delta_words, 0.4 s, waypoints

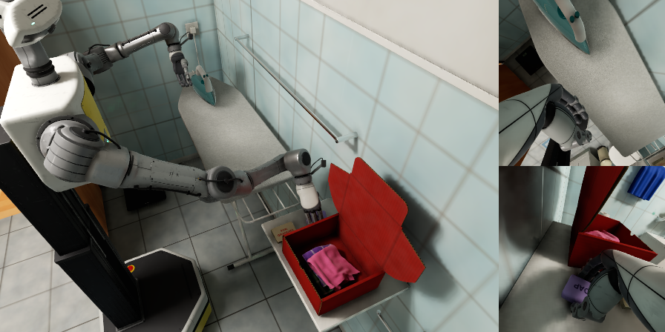R 204 980 718, 26 97 1, 4 0 -100, 48, tips 14 22 133, 25 85 135, 7 87 135, -11 92 131. L -327 738 1343, 36 38 -86, 15 -93 -34, 22, tips 15 -31 134, 25 -69 136, 7 -70 135, -11 -70 131. Base. Camera 999, -4 70 71, 100 6 0

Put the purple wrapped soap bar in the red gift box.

R down 1 away 1 tipaway 0 close 15t500505500i500496501m500497500r499494500 L right 0 open 1t500500500 B500500500
